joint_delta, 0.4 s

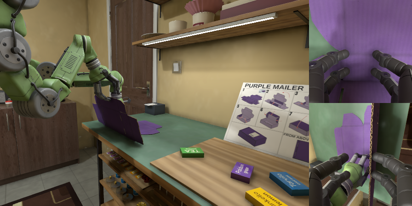R joints -35 -12 32 119 42 -148 -96, 440 -37 1039, 51 0 -86, -86 -1 -51, 40, tips 19 -28 146, 18 28 147, -18 28 147, -18 -28 147. L joints -18 -8 70 28 32 -105 141, 523 57 859, 7 0 -100, 0 -100 0, 40, tips 18 28 147, 18 -28 146, -18 -28 147, -18 28 147. Torso joints 764. Base. Camera 67 -814 1136, 63 76 -16, 77 -63 1

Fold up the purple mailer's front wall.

R562583537370570468495498t500499501i500498500m500499500r500500500 L500497492503493512494501i500499501m500499500r500502501 B500500500
